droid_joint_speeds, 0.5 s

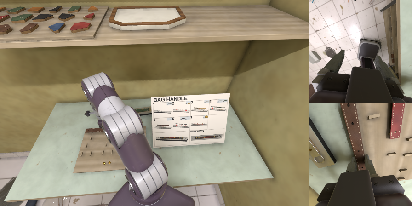R joints 28 43 25 81 0 30 121, 449 -391 33, 0 0 -100, -51 86 0, 27. L joints 5 4 32 108 0 37 -5, 381 218 182, 0 0 -100, 0 -100 0, 94. Torso joints 730. Base. Head -64 47. Camera -22 -73 786, 30 -61 -73, -90 -44 0

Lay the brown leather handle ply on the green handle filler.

[0.28, -0.01, -0.14, -0.13, 0.00, 0.28, -0.33, 0.74, 0.00, 0.00, 0.00, 0.00, 0.00, 0.00, 0.00, 0.00, 0.000, 0.000, 0.000, 0.000, 0.00, 0.00]
